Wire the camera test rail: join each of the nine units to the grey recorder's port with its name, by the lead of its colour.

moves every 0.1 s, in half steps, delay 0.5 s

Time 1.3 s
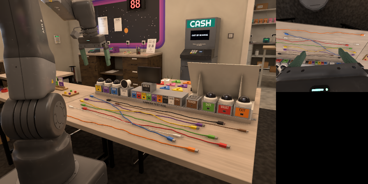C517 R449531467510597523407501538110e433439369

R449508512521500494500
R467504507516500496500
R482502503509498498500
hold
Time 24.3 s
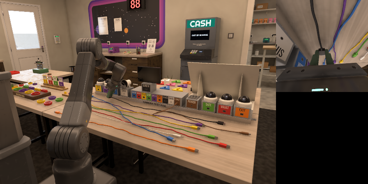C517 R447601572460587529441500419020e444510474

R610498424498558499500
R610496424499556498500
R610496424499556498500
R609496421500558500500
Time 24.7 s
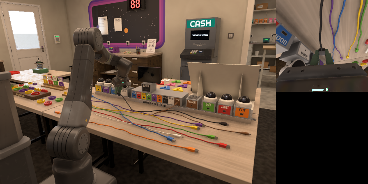C517 R467594558472587542416500446020e448500458

R609498421500558500500
R609498421501558498500
R610498424499556498500
R613504435498554499500
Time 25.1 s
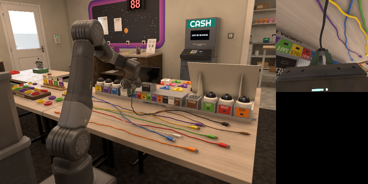C517 R491594542492587549401500485020e451495446

R612514454498552499500
R594526486501538498500
R568530516501524498500
R540526526
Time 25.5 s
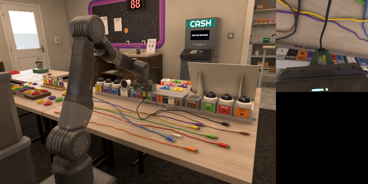C517 R514594525513587548404499527020e454492439

R521516521
R507506510
hold
R498498499
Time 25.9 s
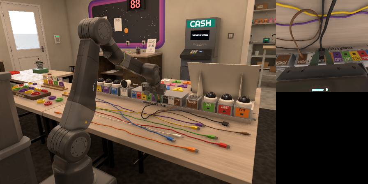C517 R534598521526587542415499553020e462496444

R499498498500502500500
hold
R498498499
hold
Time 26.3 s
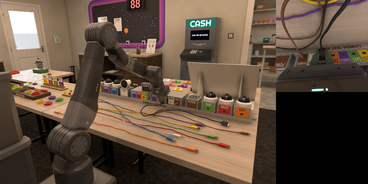C517 R537601524527587542416500554020e464498447

hold
hold
hold
hold
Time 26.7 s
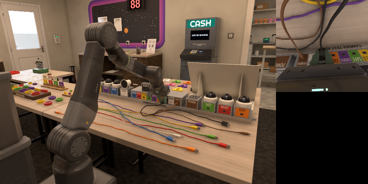C517 R537601524527587541417500555020e464498447

R501498504
R502498507500498500500
R503500509
R504500507
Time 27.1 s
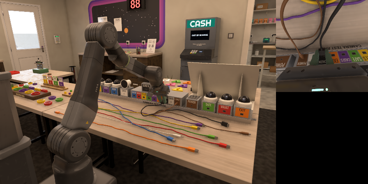C517 R537601524527587541417500555020e464498447

R506498508
R506498508
R507498510
R508498515
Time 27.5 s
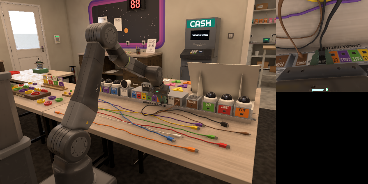C517 R537601525527587542416500554020e465499448

R511498518
R511498518
R508498515
R507498510503500497500
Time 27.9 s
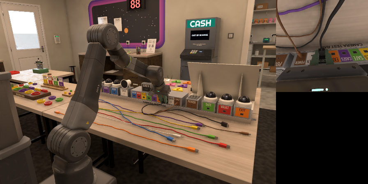C517 R538601527526587541416500554020e466500450

R505498506
R500498500
R499498498
R497498495
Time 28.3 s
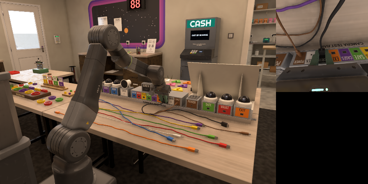C517 R539601528526588540416499555020e466501451

hold
hold
R497496497500500500510
hold
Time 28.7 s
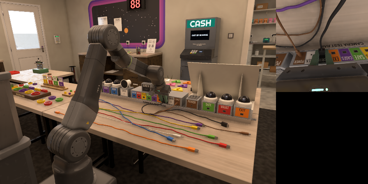C517 R539601528527587541416500555020e466500450

hold
hold
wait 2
R499500498
hold
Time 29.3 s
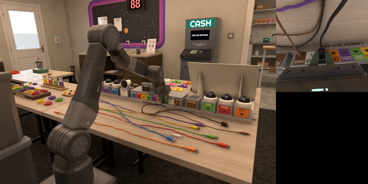C517 R539601528527587542416500555020e466500450

hold
hold
hold
hold
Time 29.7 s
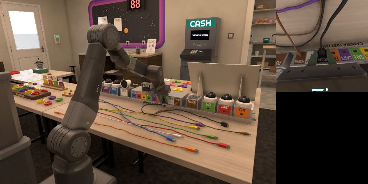C517 R539601527527587541416500554030e466500450

R498500501
hold
R498498499
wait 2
R494488492
R487474488
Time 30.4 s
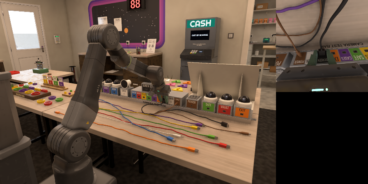C517 R539601528527587541416500554030e466500450

R464452487500498500500
R441442495500494500493
R413450520500482500500
R393472546500472500500
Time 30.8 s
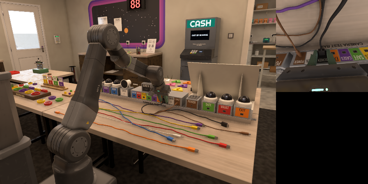C517 R538600527527587541416500554030e465500449

R384490562500466500500
R382496567500462500500
R384498570500462500500
R384500570501462502500
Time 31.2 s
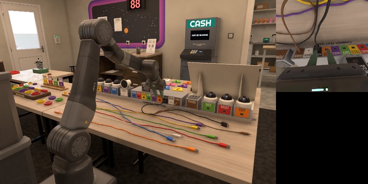C517 R527590527524587543413500549030e457494443

R384500568501462502500
R386500569502462501500
R384502568500462500500
R384500568500460500500
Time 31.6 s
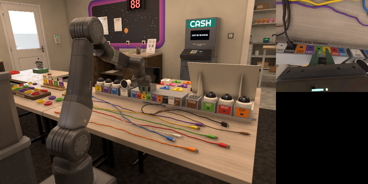C517 R502589542513587547403501525023e450494445

R384500568502460501500
R385500566501462502500
R385500564501462502500
R387498565502462501500
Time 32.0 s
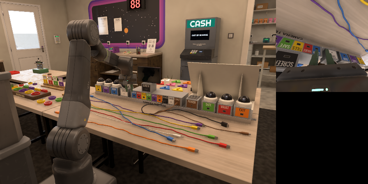C517 R477589557499587549400500497023e444496452

R387498565502462501500
R387500567500462500500
R385500564499462502500
R388502563501462502500
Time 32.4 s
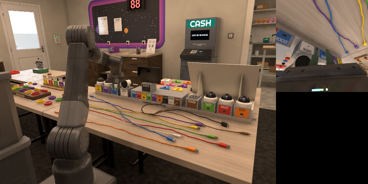C517 R452590572485587547405500469023e439501462

R393516560502462501500
R403534553502464501500
R431550536501470502500
R463558518501478502500
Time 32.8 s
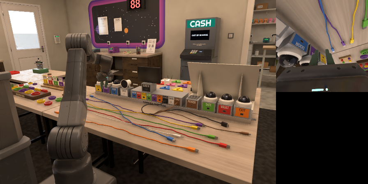C517 R428590586472587540417500444023e431510474

R486548506502488501500
R496530501
R501512498500498500500
hold
